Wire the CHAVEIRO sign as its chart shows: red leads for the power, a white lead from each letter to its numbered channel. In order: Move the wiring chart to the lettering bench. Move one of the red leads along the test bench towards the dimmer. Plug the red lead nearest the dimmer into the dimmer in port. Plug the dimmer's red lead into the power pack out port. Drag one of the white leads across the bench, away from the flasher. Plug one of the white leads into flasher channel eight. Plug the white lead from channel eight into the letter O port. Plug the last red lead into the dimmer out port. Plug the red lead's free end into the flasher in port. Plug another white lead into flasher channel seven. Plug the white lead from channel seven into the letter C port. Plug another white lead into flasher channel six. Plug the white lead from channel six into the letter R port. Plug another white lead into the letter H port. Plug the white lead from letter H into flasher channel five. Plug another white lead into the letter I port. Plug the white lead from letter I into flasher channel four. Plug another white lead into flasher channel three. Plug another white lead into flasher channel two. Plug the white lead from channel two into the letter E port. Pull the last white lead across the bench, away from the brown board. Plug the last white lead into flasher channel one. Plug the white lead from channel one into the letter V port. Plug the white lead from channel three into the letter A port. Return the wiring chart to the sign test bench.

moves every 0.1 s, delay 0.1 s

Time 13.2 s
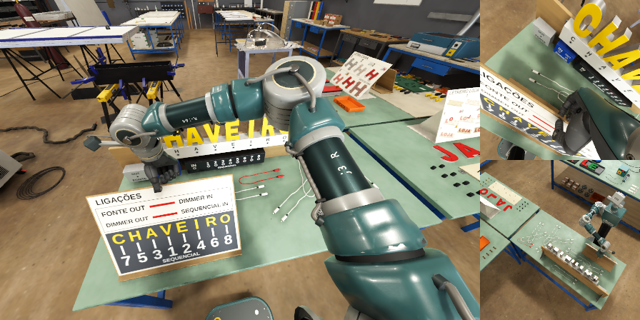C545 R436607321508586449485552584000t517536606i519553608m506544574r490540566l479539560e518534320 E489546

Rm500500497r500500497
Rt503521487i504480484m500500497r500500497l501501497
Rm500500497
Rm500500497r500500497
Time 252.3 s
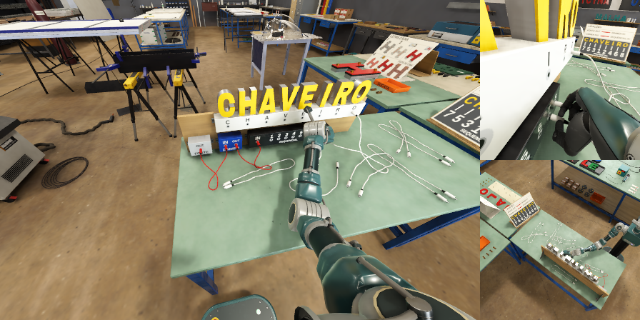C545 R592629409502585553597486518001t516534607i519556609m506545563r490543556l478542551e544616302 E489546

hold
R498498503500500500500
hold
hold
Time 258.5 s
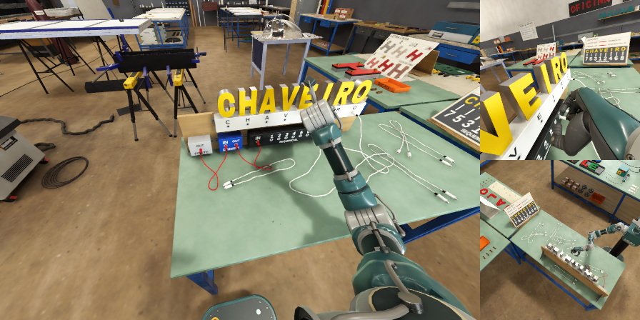C545 R568590392491568573597489522011t518529606i518566608m506544574r490540566l479539560e581606290 E489546

R513545484493510506500e535468487
R523546478493513506500e532469485
R531545473493515505500e528471484
R537543469493516503500e525472483
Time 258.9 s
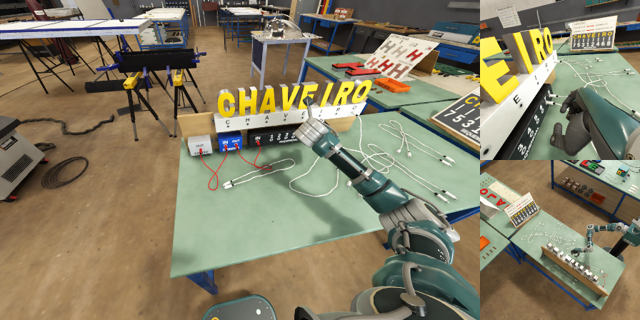C545 R573609386495573568600499509011t518529606i518566608m506544574r490540566l479539560e596593284 E489546

R541538467493517502500e521474484
R542532466494517501500e517477485
R539526467495516500500e514480486
R533520470497514500500e511484488
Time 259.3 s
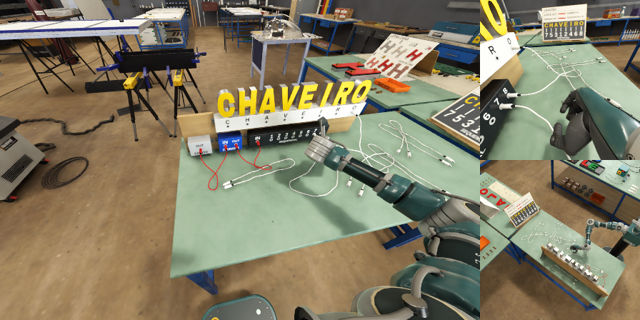C545 R590626372509579561599502484011t518529606i518566608m506544574r490540566l479539560e605582277 E489546

R526514475498511500500e508487491
R519509481498508500500e505491494
R510504489498505499500e503494497
R503502495e501499499
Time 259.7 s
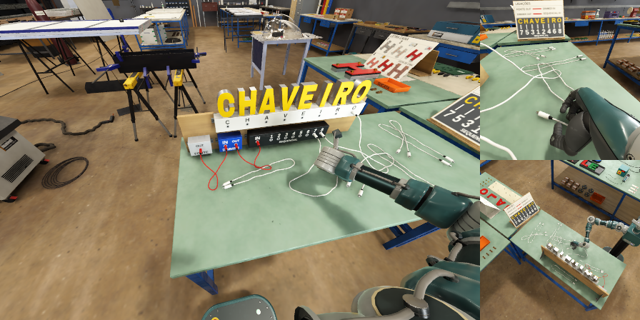C545 R602633361519580556595501467011t518529606i518566608m506544574r490540566l479539560e609576272 E489546

hold
R499499499500500500500
hold
R500499500
R502499507
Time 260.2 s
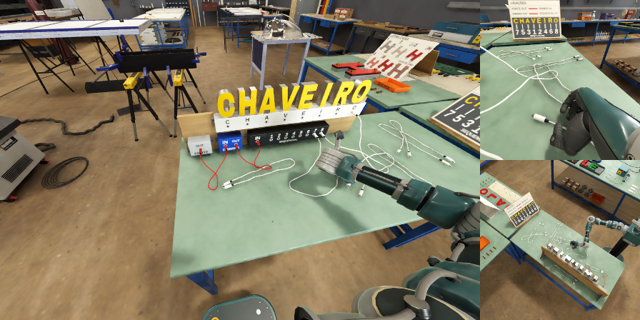C545 R603634360520581555594500466011t518529606i518566608m506544574r490540566l479539560e609576272 E489546

R504499514500501500500
R505501518500502500500
R506503518501503500500
R505507514501503500500
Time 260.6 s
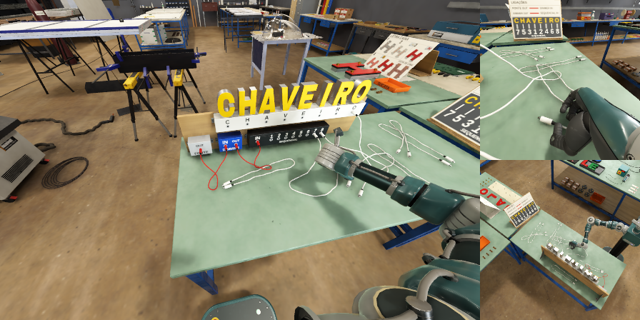C545 R605634365521581554593500464011t518529606i518566608m506544574r490540566l479539560e607578275 E489546

R503510509500503500500
R501512504
R500511500501501500500
R499506499
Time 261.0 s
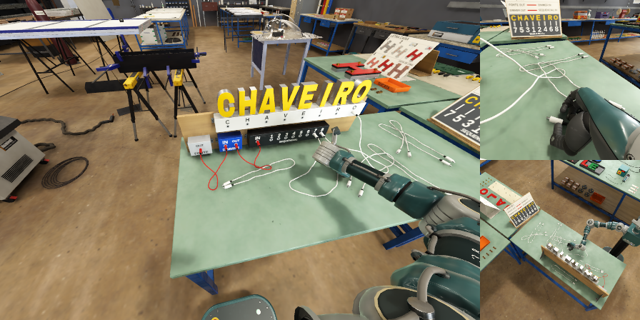C545 R607639370523581554592500461011t518529606i518566608m506544574r490540566l479539560e604582279 E489546

R499501499
hold
hold
Rt500505500i501495500
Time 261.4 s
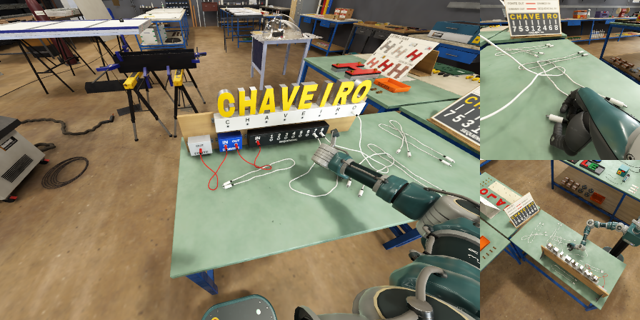C545 R607640370523581554592500460011t518529606i518566608m506544574r490540566l479539559e604583279 E489546

hold
Ri500494500
Ri500494500
Rt500501500i500495500
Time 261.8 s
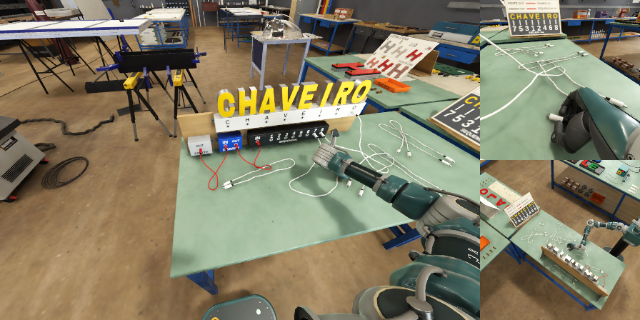C545 R607640370523581554592500460004t518533607i518560608m506544574r490540566l479539559e604583279 E489546

Rt500501500i501494500
Rt500499500i501497500
Rt500502499i501496498m500500499
Rt500506497i501493496m500500497r500500497l500500498
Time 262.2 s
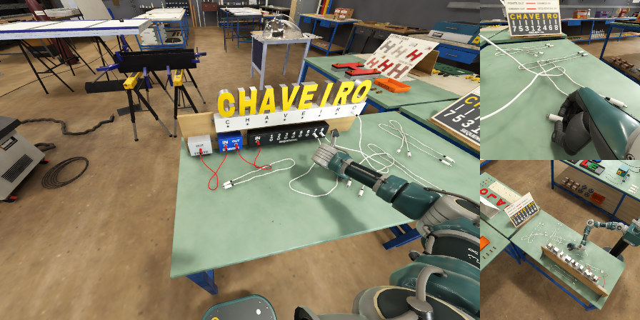C545 R607640370523581554592500460002t518533607i519556609m506544574r490540566l479539559e603583280 E489546

Rt501509496i501492495
Rt501509496m500500497r500500497l501500497
R499501499i502491495m500500497r500500497
R500499499m500500497r500500497l501501498
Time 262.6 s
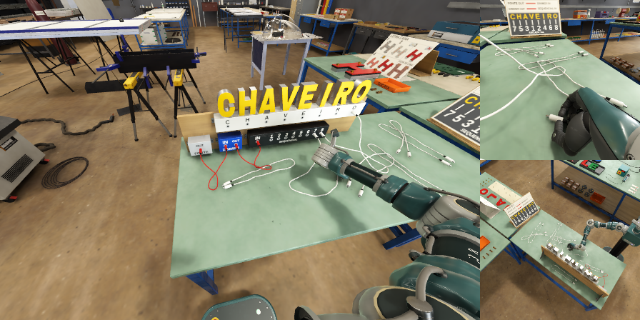C545 R607640370523581554592500460001t518534607i519555608m506544571r490540563l479540557e603583279 E489546

R499495499m500500497r500500497l500500498
R499490499
R499484499t500506497i500494496m500500497r500500497l500500498
R499479499t500504498i500495497m500500497l500501498
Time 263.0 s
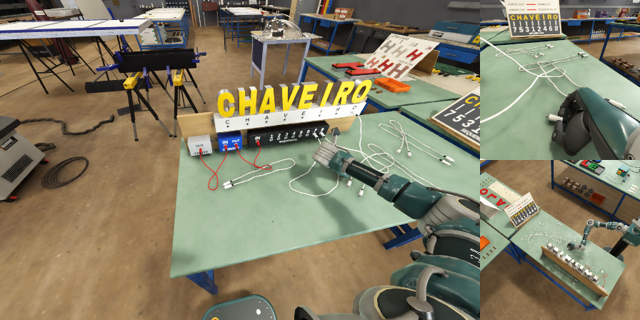C545 R607638370523581554592500460001t518534607i519555609m506544568r490540560l479540555e604583279 E489546

R499475498m500500497r500501498
R500478498l500501499
R500488499r499502500
hold
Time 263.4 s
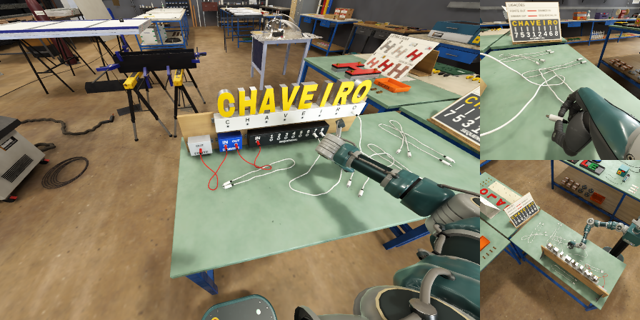C545 R607629369523581554592501460001t518534607i519555609m507544564r490541558l479541553e605580278 E489546

hold
hold
B500504500
B500513500
B500526500
